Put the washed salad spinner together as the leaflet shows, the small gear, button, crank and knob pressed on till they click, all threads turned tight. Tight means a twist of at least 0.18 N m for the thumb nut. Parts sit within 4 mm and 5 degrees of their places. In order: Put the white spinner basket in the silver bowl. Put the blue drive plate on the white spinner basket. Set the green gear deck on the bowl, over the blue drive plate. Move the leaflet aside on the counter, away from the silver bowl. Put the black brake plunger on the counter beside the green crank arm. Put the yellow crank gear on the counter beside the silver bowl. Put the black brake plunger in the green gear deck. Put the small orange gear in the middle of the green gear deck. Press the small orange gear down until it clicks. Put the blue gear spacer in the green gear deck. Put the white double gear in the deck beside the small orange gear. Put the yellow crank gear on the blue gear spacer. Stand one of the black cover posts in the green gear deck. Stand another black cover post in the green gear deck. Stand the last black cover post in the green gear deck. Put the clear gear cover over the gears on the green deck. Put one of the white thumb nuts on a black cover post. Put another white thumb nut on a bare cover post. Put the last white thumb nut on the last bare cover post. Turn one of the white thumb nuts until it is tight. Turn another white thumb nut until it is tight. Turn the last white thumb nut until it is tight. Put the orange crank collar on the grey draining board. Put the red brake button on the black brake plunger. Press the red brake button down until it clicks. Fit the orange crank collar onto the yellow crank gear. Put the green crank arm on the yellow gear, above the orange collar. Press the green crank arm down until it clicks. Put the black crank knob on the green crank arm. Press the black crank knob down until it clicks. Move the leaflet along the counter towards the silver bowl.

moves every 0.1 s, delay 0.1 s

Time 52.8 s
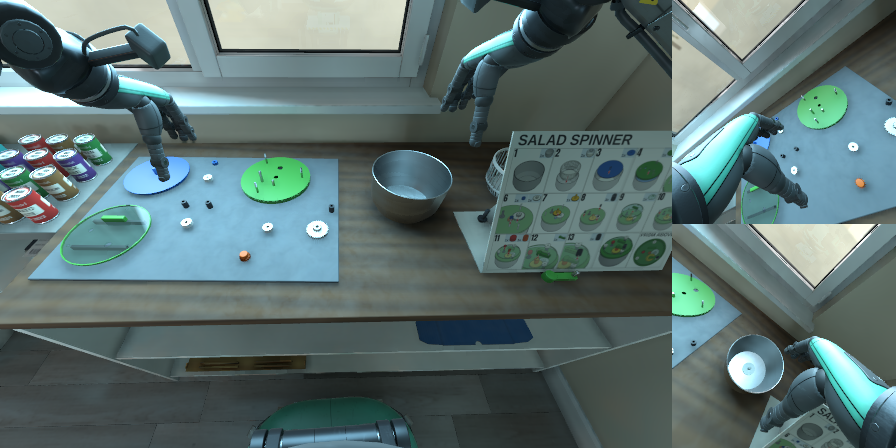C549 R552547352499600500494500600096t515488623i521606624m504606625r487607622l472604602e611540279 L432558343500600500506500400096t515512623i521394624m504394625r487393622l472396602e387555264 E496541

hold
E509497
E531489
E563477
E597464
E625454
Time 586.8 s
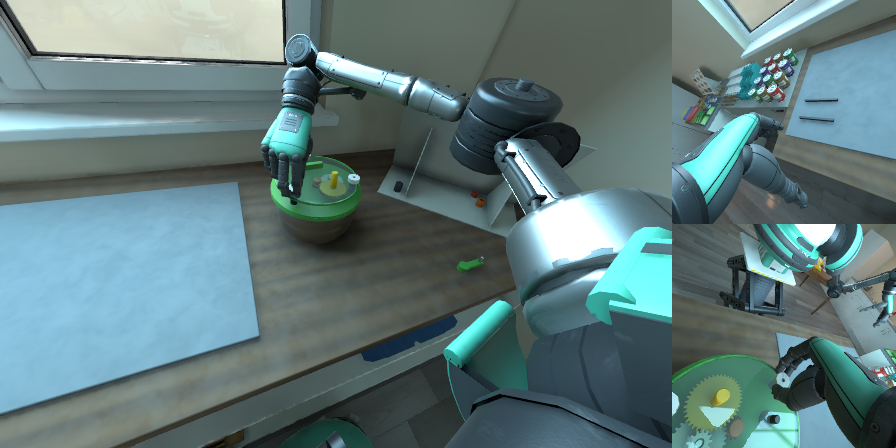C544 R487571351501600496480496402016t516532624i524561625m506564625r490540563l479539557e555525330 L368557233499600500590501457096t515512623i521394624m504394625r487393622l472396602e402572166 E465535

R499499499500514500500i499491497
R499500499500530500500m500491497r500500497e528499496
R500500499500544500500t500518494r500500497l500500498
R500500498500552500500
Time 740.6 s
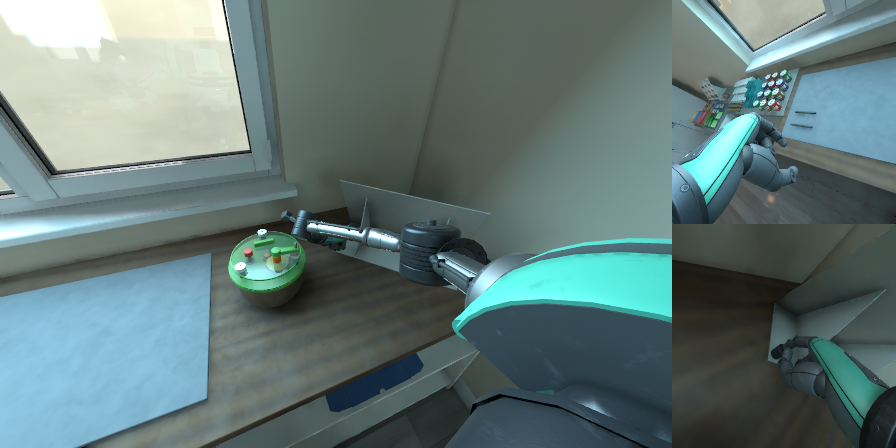C537 R498642400507600503565494576000t533578594i529610621m505540564r490538559l478538555e541569327 L359562245500600500590500457021t515478625i515428625m507457575r490460566l478461560e396571173 E465535

R501479500i500499500
R501478500i500501500
R501485500i500502500e506492504
R500494500
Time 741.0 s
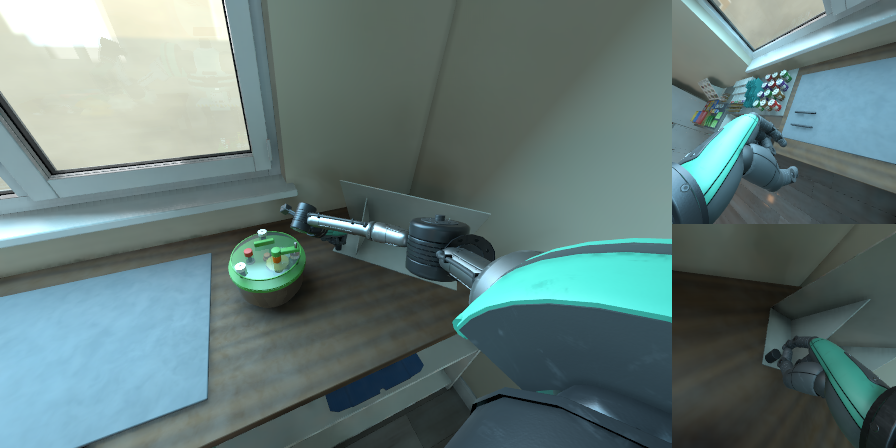C537 R499635400507600502565494576000t533578594i529608622m505540564r490538559l478538555e545567328 L359562245500600500590500457021t515478625i515428625m507457575r490460566l478461560e396571173 E465535

R500499500
hold
hold
Rt500493508i499500500m500499504
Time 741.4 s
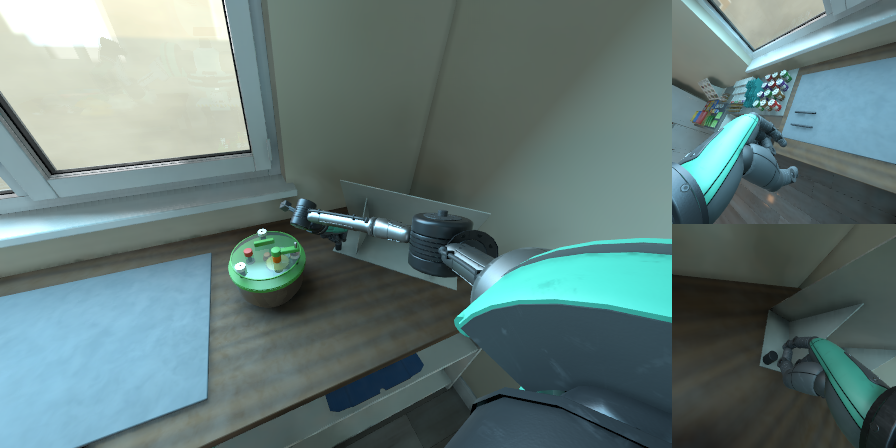C537 R499634400507600502565494576000t533578594i529610622m505540564r490538559l478538555e545565329 L359562245500600500590500457021t515478625i515428625m507457574r490460566l478461560e396571173 E465535

Rt497474523i498498501m500500522r500500501
Rt491437532i496497502m500526553r500501503l501500501
Rt486429524i496494503m501559556l501500502
Rt487440509m501558538r500502505l501501504
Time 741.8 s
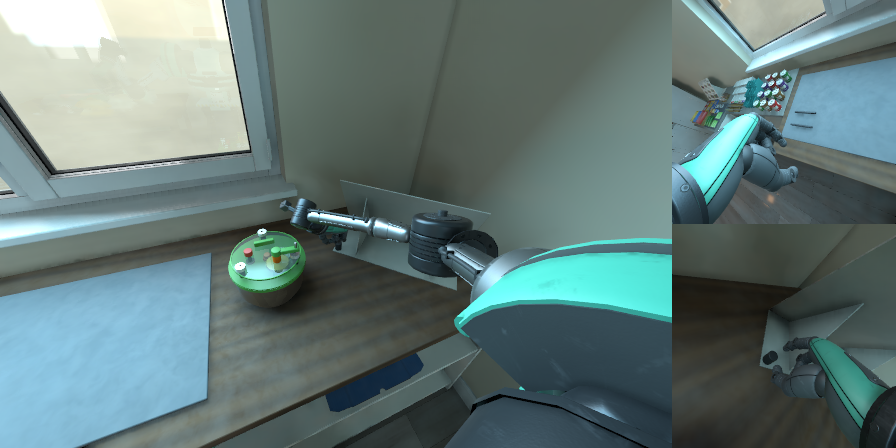C537 R499634400507600502565494576022t529541623i526608623m505547602r490538561l478537555e545565329 L359562245500600500590500457021t515478625i515428625m507457575r490460566l478461560e395571173 E465535

Rt490466498i499499501m501539511
Rt494480496m500519500r500501503
Rm500511499
Rr500501501l500501501
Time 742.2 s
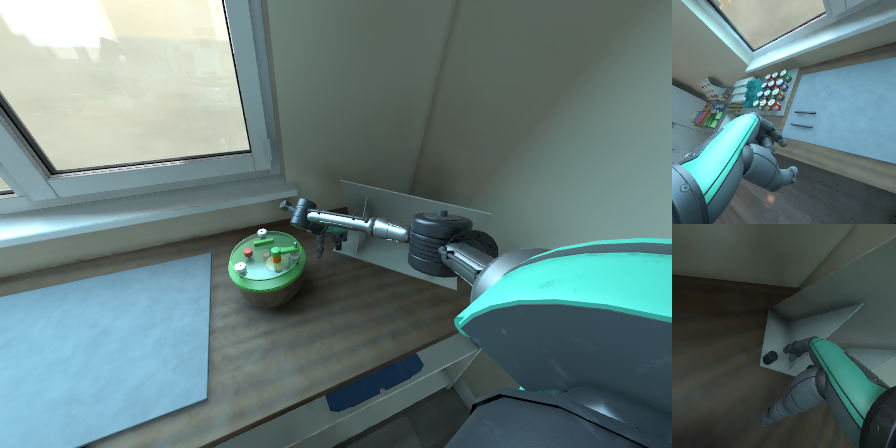C537 R498634400507600502565494576096t516492624i524606624m506601626r490540565l479538559e545565329 L359562245500600500590500457021t515478625i515428625m507457574r490460566l478461560e395571173 E465535

hold
R501499501t500503501i499494501m500497500
R503496504500498500500t500509501i499489501m500491500
R505493508500495500500t500514501i500485501m500488500
